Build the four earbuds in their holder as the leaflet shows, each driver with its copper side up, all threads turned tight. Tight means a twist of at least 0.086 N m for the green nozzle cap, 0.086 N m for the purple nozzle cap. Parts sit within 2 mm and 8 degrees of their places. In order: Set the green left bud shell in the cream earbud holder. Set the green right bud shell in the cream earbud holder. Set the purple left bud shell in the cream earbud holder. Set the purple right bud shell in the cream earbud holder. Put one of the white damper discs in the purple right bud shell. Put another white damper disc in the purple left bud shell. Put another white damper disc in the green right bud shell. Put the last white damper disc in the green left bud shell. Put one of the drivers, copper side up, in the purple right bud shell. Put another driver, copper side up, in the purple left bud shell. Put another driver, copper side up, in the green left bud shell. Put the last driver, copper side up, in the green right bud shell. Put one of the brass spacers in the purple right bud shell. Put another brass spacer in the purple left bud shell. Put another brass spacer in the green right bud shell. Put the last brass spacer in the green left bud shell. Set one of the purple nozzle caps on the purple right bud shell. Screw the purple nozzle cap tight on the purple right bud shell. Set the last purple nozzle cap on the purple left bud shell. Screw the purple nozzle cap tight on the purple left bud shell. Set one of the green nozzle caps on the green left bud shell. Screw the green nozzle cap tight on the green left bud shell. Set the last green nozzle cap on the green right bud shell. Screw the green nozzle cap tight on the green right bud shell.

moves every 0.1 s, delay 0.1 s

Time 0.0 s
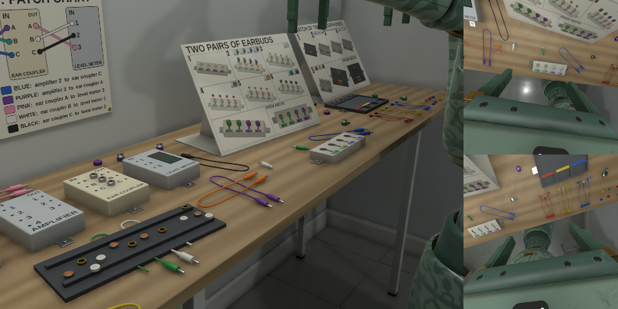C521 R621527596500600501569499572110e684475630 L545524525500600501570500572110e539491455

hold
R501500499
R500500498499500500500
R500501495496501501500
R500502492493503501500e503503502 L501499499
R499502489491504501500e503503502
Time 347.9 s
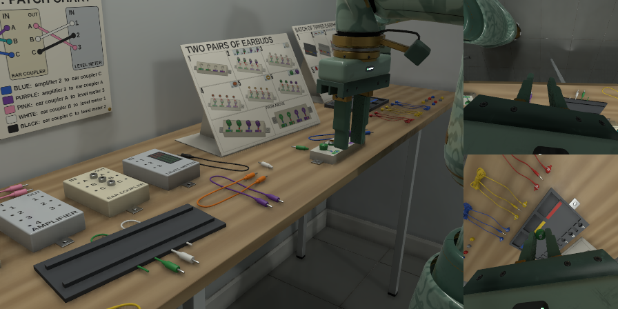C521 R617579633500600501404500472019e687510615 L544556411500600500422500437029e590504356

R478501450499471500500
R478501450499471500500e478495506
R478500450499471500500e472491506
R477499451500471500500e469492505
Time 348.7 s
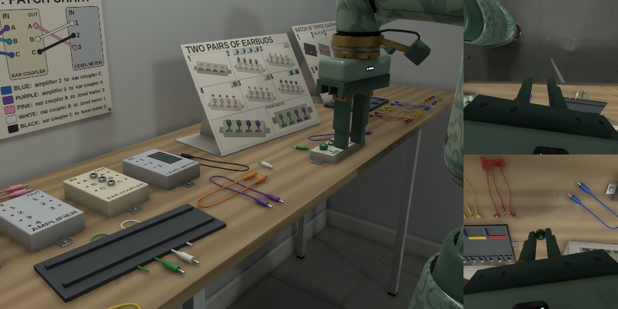C521 R596579591500600501460501408019e663506619 L544556411500600500422500437029e590504356

R478500451499472500500
R478500451499472500500
R478500452499471501500
R478500452499471501500e451498481
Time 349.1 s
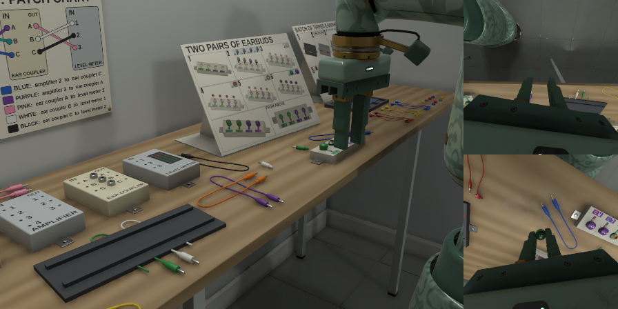C521 R586579570500600501503501400019e642506616 L544556411500600500422500437029e590504356

R477500452499472501500
R477499451499472500500
R477500451500472500500
R477501452499471501500
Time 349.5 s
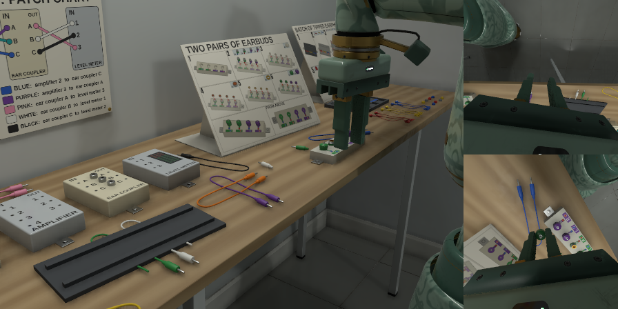C521 R576579549501600500545500411019e621506606 L544556411500600500422500437029e590504356

R478503452499471501500
R479507454499473501500
R482513461499476501500
R486519471499479501500
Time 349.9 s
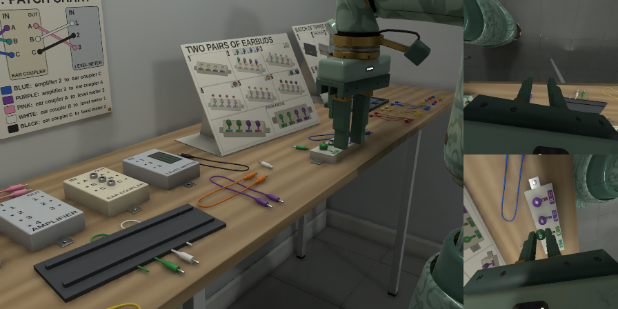C521 R566582529501600500578500437019e604510591 L544556411500600500422500437029e590504356

R492522484499487501500
R497521494499494501500
R499513499
R500504500
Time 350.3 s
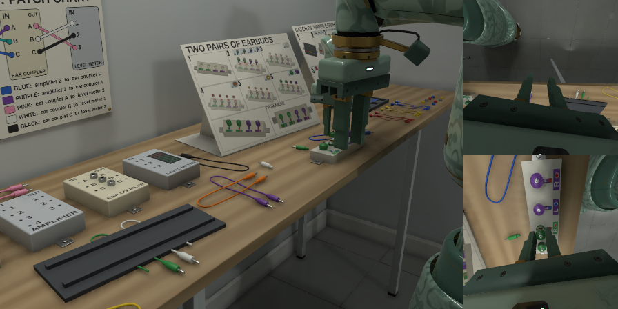C521 R563590523500600500588500452019e599518584 L544556411500600500422500437029e590504356

R501500500500500500500
hold
R500500500
hold
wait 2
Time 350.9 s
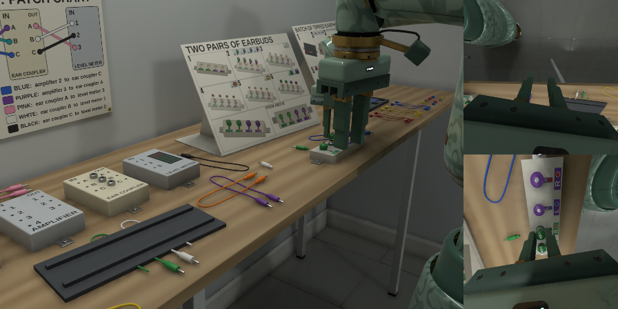C521 R563591523500600500588500452019e599519584 L544556411500600500422500437029e590504356

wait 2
R500502500509500495500
R500504499516500491500
R499503498512500494500
R500502499
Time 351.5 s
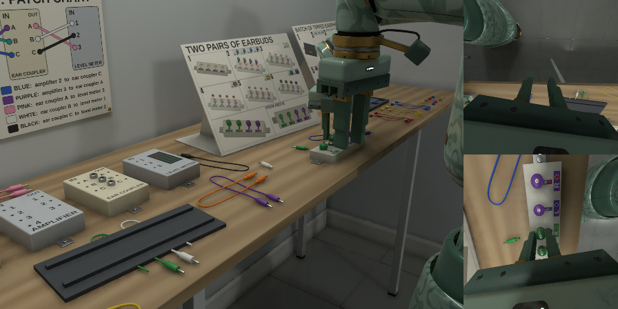C521 R562592522508599514588500452019e594517577 L544556411500600500422500437029e590504356

R502501502
R502500502499500500500
R500500501495500503500
R500501500491500505500
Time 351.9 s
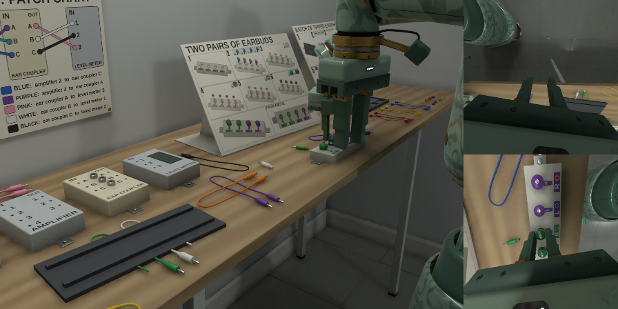C521 R563592523508599514587500452019e593516575 L544556411500600500422500437029e590504356

R501501500490500505500
R500501500491500505500
hold
hold
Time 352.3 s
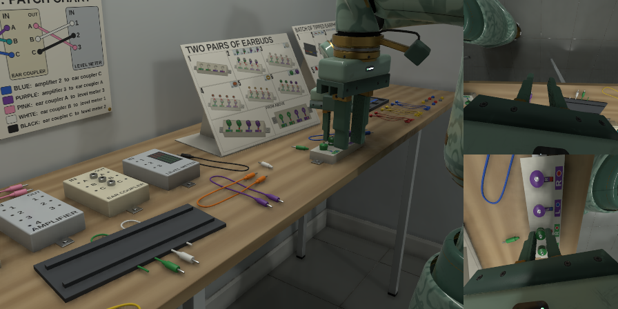C521 R563593523500600501588500452019e598520583 L544556411500600500422500437029e590504356

hold
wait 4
R501499500
hold
hold
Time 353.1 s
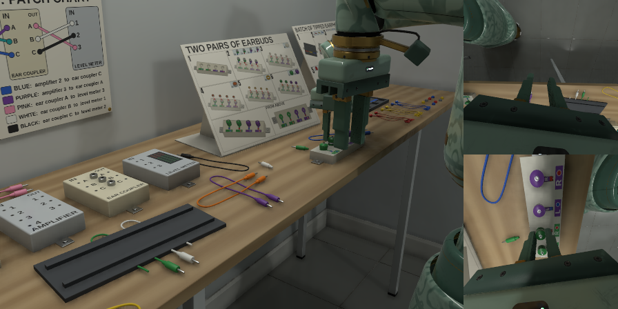C521 R563593523500600500588500452019e599521583 L544556411500600500422500437029e590504356

R501501500
R501502500
hold
R500500500500504500500
R500500500500523500500
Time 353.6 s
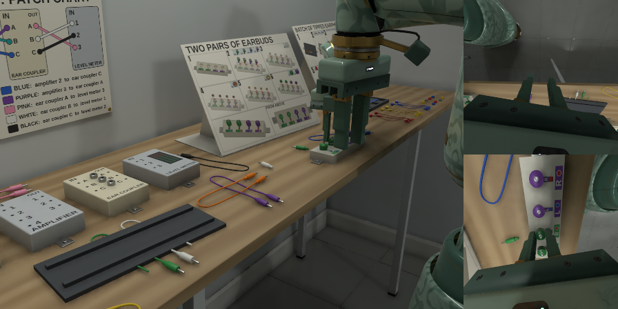C521 R563594523500600500588500452019e599521583 L544556411500600500422500437029e590504356

R500500500500544500500e498489499
R501500500500554499500
R501500500500555499500
R501500500500555499500
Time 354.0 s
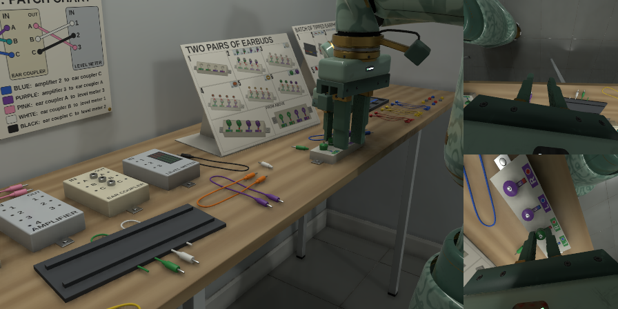C521 R563594523500600500548500412019e598517583 L544556411500600500422500437029e590504356

R501500500500555499500
R501500500501555499500
R501501500501555499500
R500501500500555499500
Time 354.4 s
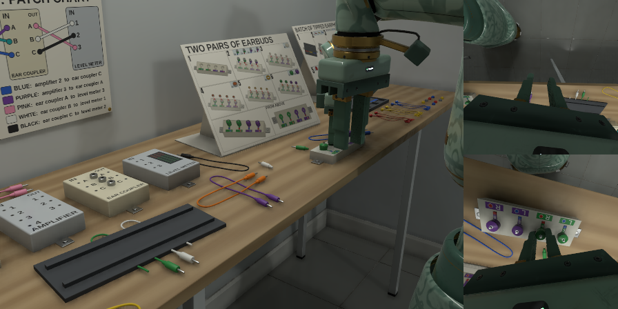C521 R563594523500600500457500409019e597512582 L544556411500600500422500437029e590504356

R501501500500555499500e497486495
R501501500500555498500
R501501500500556498500
R501501500501556499500
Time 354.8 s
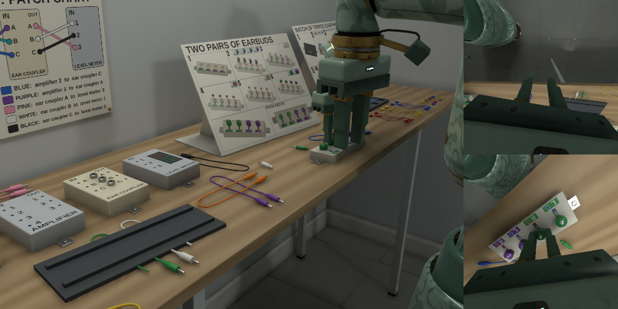C521 R563594523500600500408500461019e596507580 L544556411500600500422500437029e590504356

R501501499501555499500
R501501499500555498500
R501501500500555498500
R501501500500555499500
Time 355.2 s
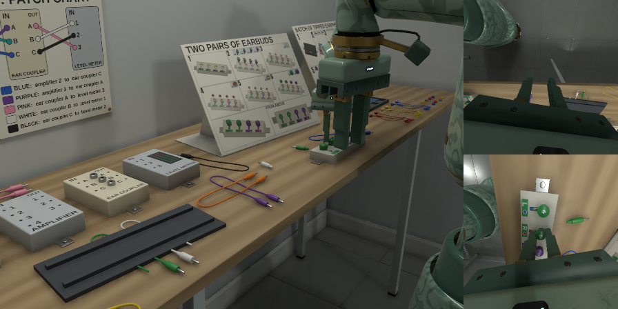C521 R563594523500600500415500553019e594500576 L544556411500600500422500437029e590504356

R501501499500556499500e497484489
R501501499500556499500
R501501499501555499500
R501501500500555498500e499493494
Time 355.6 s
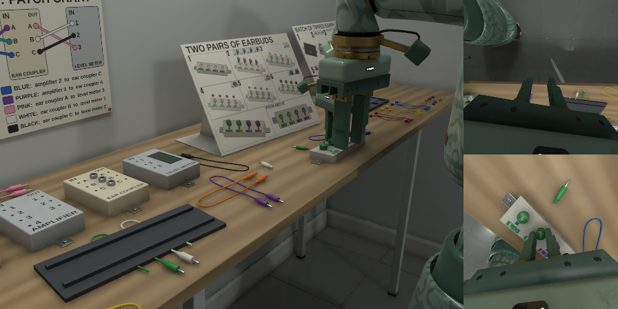C521 R563594523499600500473500596019e593495573 L544556411500600500422500437029e590504356

R501501500500555499500e500499499
R501501500500555499500e500500500
R500501500500555499500e499502499
R500501500500555499500e500500500
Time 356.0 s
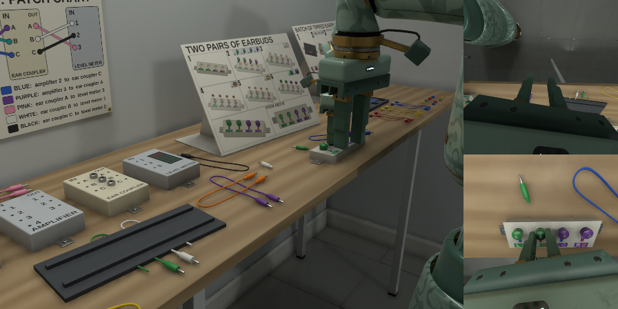C521 R563594523500600500562500578019e593492571 L544556411500600500422500437029e590504356

R501501500500552499500
R501501500500532499500
R501501500500511500500
hold
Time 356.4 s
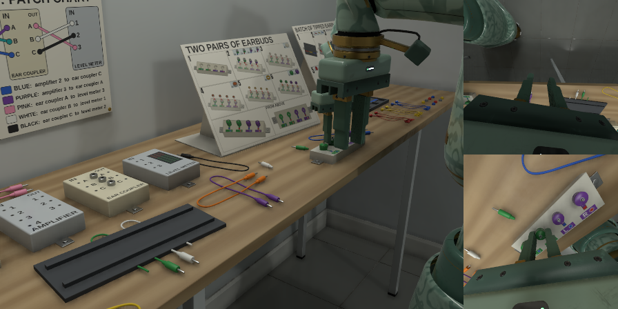C521 R563594523500600500595500531019e593491569 L544556411500600500422500437029e590504355

hold
R501501500500500499510
R501501500500500499507
R500501500500499500500
